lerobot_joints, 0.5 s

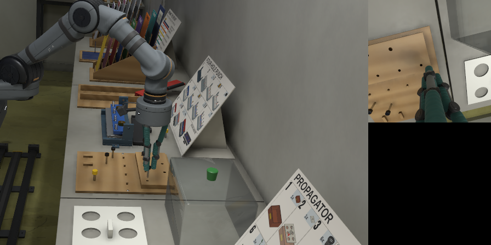R joints -14 40 40 85 -17 64 -73, 594 -150 77, 1 0 -100, 49 -87 0, 13. Torso joints 711. Base. Camera 392 -1521 742, 19 92 -35, 98 -16 12
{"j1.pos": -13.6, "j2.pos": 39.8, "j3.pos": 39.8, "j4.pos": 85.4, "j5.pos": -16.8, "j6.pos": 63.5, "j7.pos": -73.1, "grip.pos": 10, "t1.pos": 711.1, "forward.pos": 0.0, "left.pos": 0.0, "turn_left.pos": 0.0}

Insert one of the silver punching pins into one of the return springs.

{"j1.pos": -27.0, "j2.pos": 41.8, "j3.pos": 30.9, "j4.pos": 96.4, "j5.pos": -16.5, "j6.pos": 61.6, "j7.pos": -60.9, "grip.pos": 6, "t1.pos": 711.2, "forward.pos": 0.0, "left.pos": 0.0, "turn_left.pos": 0.0}
